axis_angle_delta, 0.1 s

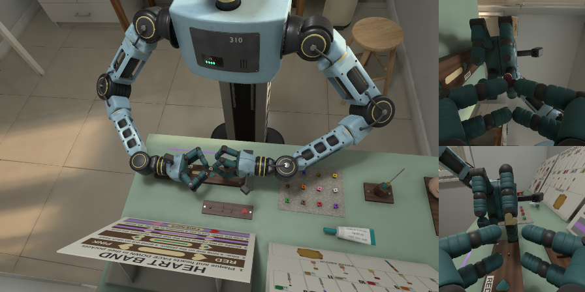R 398 3 91, -10 99 -1, 99 10 -9, 19, tips 19 -18 109, 19 17 109, -19 17 109, -19 -18 109. L 379 4 113, 10 -99 0, 0 0 100, 5, tips 19 9 109, 19 -12 110, -19 -7 108, -19 8 108. Base. Camera 726 203 862, -46 -22 -86, -26 96 -10

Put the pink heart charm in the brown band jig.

right position: 0.0 0.2 0.0; rotation: -0.66 -0.75 0.02 0.2; gripper: 1.9; thumb: 0.0 -0.1 0.0; index: 0.0 0.0 0.0; middle: 0.0 0.0 0.0; ring: 0.0 0.0 0.0
left position: 0.0 0.0 0.0; rotation: -0.34 -0.05 -0.94 0.1; gripper: 0.2; thumb: 0.0 -0.1 -0.1; index: 0.0 0.2 -0.1; middle: 0.0 0.0 0.0; ring: 0.0 0.0 0.0
base: 0.0 0.0 0.0
